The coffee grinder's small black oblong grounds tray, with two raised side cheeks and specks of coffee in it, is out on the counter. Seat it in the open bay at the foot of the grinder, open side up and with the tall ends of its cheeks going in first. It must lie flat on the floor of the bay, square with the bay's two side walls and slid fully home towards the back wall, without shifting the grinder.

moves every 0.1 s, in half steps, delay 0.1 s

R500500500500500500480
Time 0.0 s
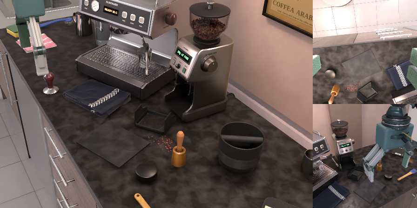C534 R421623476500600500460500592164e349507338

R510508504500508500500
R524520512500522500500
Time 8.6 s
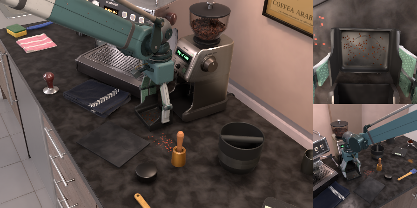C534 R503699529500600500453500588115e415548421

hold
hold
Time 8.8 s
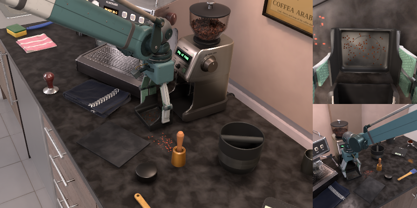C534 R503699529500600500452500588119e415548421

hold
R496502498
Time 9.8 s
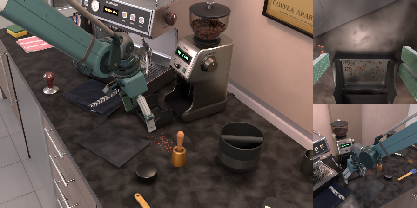C534 R490703521523597512453500588139e400535411

R502500500
R500500500500500502481
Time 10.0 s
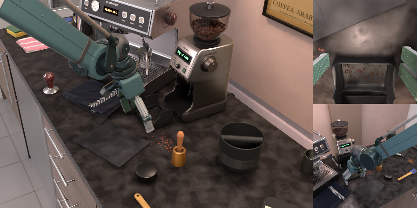C534 R489703521524596512453500588139e400534411

R500500500
hold
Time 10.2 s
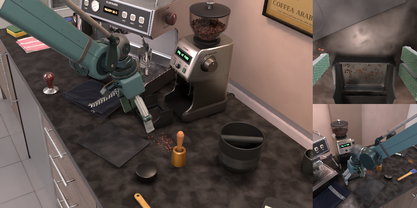C534 R489703521523596512453500588139e400534411

hold
hold
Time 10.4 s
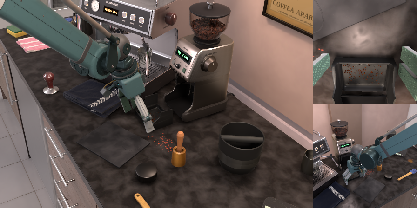C534 R489703521523597512453500588130e400534411

R500502500
hold
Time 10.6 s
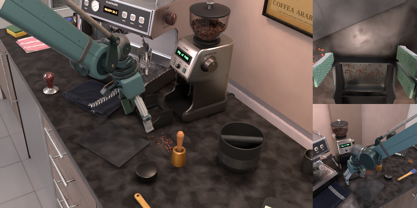C534 R489703521523597512453500588124e400534411

hold
R508492504
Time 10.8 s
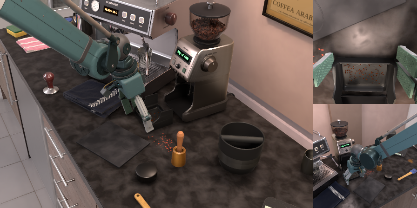C534 R489703521523597512453500588124e400534411

R516482508
R520478508498500502500
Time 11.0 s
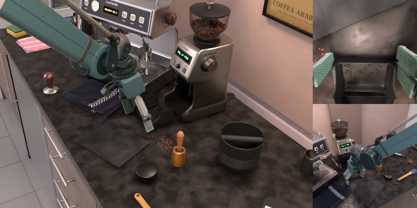C534 R489702521523597512453500588124e400534411

R518480508
R512488506
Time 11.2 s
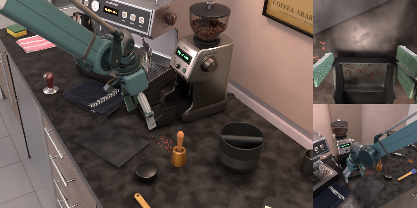C534 R492699523522597511453500588124e401535411

hold
hold
